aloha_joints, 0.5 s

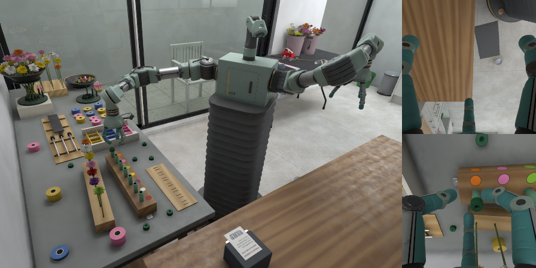R joints 76 59 -77 75 116 -110 24, 527 -482 134, 0 -4 -100, 90 44 -2, 41, tips 0 -28 146, 25 14 146, -25 14 146. L joints 119 29 46 124 12 120 64, 47 503 405, 0 0 -100, 0 -100 0, 142, tips 0 82 147, 71 -41 147, -71 -41 147. Torso joints 396. Base. Camera 1363 370 858, -78 -36 -51, -44 90 4
[2.078, 0.501, 0.800, 2.168, 0.204, 2.099, 1.109, 1.00, 0.000, 0.082, 0.147, 0.071, -0.041, 0.147, -0.071, -0.041, 0.147, 1.332, 1.038, -1.338, 1.310, 2.028, -1.912, 0.414, 0.29, 0.000, -0.028, 0.146, 0.025, 0.014, 0.146, -0.025, 0.014, 0.146, 0.396, 0.000, 0.000, 0.000]

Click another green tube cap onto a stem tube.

[2.074, 0.499, 0.803, 2.169, 0.204, 2.100, 1.111, 1.00, 0.000, 0.082, 0.147, 0.071, -0.041, 0.147, -0.071, -0.041, 0.147, 1.096, 1.403, -1.386, 1.892, 1.864, -1.583, 0.735, 0.31, 0.000, -0.030, 0.146, 0.025, 0.014, 0.146, -0.025, 0.014, 0.146, 0.396, 0.000, 0.000, 0.000]
